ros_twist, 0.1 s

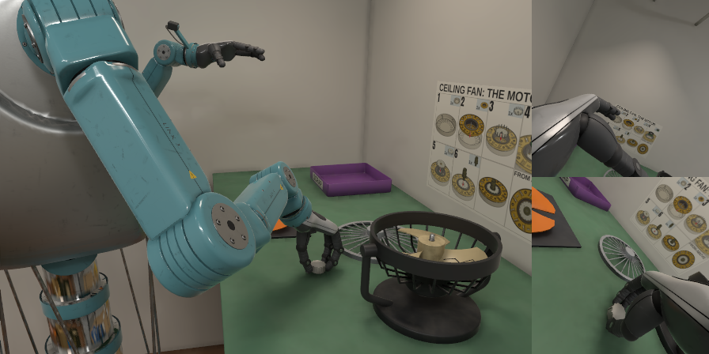R 434 -240 17, -1 -1 -100, 99 -13 0, 24, tips 15 27 124, 23 66 125, 6 66 125. L 460 97 431, 10 -96 -26, -98 -5 -19, 96, tips 15 12 123, 21 -106 124, 4 -106 125. Base. Camera -30 -788 431, 51 81 -30, 84 -54 -2

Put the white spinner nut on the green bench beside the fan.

right_twist: {linear: {x: 0.000, y: 0.000, z: 0.000}, angular: {x: 0.00, y: 0.00, z: 0.00}}
right_gripper: {position: 0.009}
right_thumb: {thumb_x: 0.000, thumb_y: -0.009, thumb_z: -0.001}
right_index: {index_x: 0.000, index_y: 0.000, index_z: 0.000}
right_middle: {middle_x: 0.000, middle_y: 0.000, middle_z: 0.000}
left_twist: {linear: {x: 0.000, y: 0.000, z: 0.000}, angular: {x: 0.00, y: 0.00, z: 0.00}}
left_gripper: {position: 0.096}
left_thumb: {thumb_x: 0.000, thumb_y: 0.000, thumb_z: 0.000}
left_index: {index_x: 0.000, index_y: 0.000, index_z: 0.000}
left_middle: {middle_x: 0.000, middle_y: 0.000, middle_z: 0.000}
cmd_vel: {linear: {x: 0.000, y: 0.000}, angular: {z: 0.00}}
